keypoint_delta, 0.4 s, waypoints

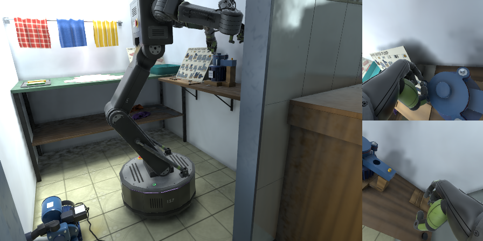R 323 -10 1332, 1 100 0, 87 0 50, 23, tips 17 21 106, 17 73 107, 6 44 74, -10 40 66, -21 39 60. L 239 56 1673, 1 100 0, -33 0 -95, 7, tips 18 -31 106, 18 -62 108, 6 -43 74, -10 -41 66, -21 -39 59. Base. Camera 1027, -1 32 95, 100 3 0

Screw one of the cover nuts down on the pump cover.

R500501500496499497504499502t500500500i500501500m500500500r500500500l500500500 L502500497505500506491500495t500493497i501507498m500500497r500500497l501500497 B500500500
